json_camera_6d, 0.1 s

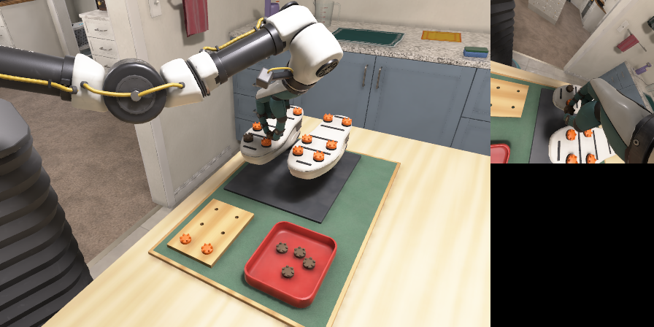R 58 -71 790, 4 83 56, -58 -44 69, 9, tips 15 29 124, 15 63 125, 7 45 63, -10 43 56, -22 41 51. Base. Camera 1445, -4 -83 -56
{"arm": {"position": [0.058, -0.071, 0.790], "rotation": [-0.813, 0.350, -0.466, -0.581, -0.437, 0.686], "gripper": 0.009, "thumb": [0.015, 0.029, 0.124], "index": [0.015, 0.063, 0.125], "middle": [0.007, 0.045, 0.063], "ring": [-0.010, 0.043, 0.056], "little": [-0.022, 0.041, 0.051]}, "base": [0.000, 0.000, 0.000]}

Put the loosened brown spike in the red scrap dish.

{"arm": {"position": [0.058, -0.071, 0.790], "rotation": [-0.813, 0.349, -0.466, -0.581, -0.437, 0.687], "gripper": 0.000, "thumb": [0.016, 0.043, 0.120], "index": [0.017, 0.048, 0.121], "middle": [0.007, 0.045, 0.063], "ring": [-0.011, 0.042, 0.056], "little": [-0.022, 0.041, 0.051]}, "base": [-0.016, -0.020, 0.024]}
